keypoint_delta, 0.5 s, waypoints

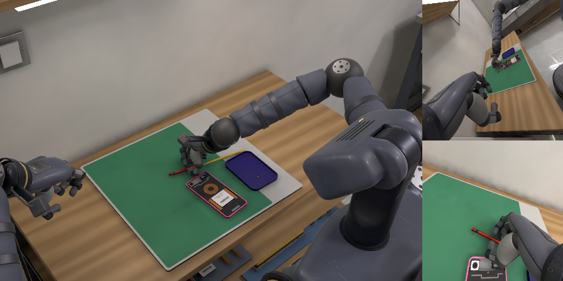R -42 990 998, -20 97 -16, -43 6 90, 7, tips 17 31 107, 18 63 108, 6 44 74, -10 41 66, -22 39 60. L -261 730 642, 5 99 14, -55 14 -82, 14, tips 17 -26 107, 17 -68 108, 6 -43 74, -10 -40 66, -21 -39 59. Base. Camera 1796, 2 66 75, 100 -2 0

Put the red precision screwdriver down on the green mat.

R500503500502499496498499504t500500500i500500500m500500501r500500500l500500500 L500500500498501496503499504t500500500i500501500m500500500r500500500l500501500 B500500500
